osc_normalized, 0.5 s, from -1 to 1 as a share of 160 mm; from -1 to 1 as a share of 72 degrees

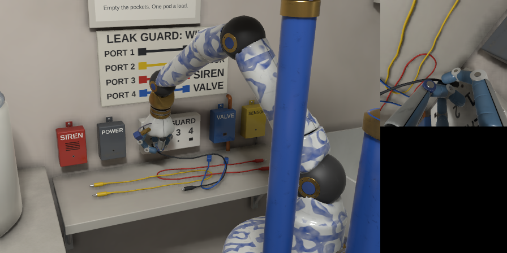R 552 241 65, 28 2 -96, 95 9 28, 14, tips 0 28 102, 8 0 127, -8 0 127. Camera -657 500 613, 90 -27 -35, -29 -96 1

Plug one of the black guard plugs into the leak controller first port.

[0.060, -0.010, -0.013, 0.000, 0.005, -0.004, 0.80, 0.000, 0.000, 0.000, 0.000, 0.000, 0.000, 0.000, 0.000, 0.000]
